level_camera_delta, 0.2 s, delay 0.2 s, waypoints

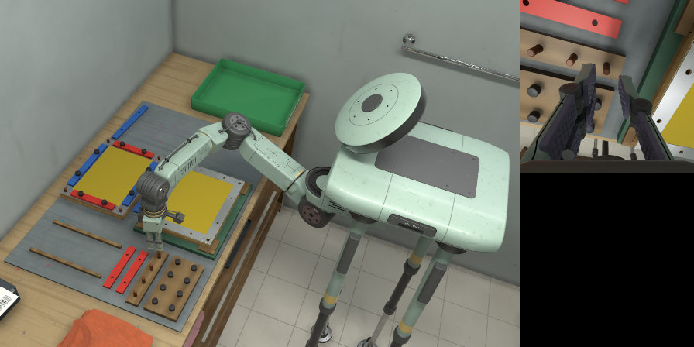R -186 1349 976, 0 100 0, 10 0 100, 24. Base. Camera 1457, 7 72 69, 100 -10 0

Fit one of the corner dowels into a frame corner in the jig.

R503519501500500500500 B500500500
